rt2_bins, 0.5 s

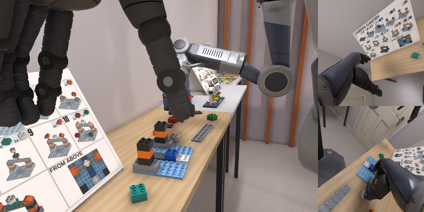R 335 -150 87, 0 0 -100, 0 100 0, 28, tips 16 17 107, 16 77 108, 6 43 74, -10 40 66, -22 39 60. L 349 311 259, 0 0 -100, -100 0 0, 96, tips 15 12 123, 21 -106 124, 4 -106 125, -13 -107 122, -28 -104 102. Base. Camera 276 452 296, 21 -94 -26, -98 -20 -5

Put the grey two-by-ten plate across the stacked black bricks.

0 121 113 125 129 127 175 180 128 128 128 128 128 128 128 128 128 128 128 128 128 128 128 128 128 128 128 128 128 0 128 128 128 128 128 128 128 128 128 128 128 128 128 128 128 128 128 128
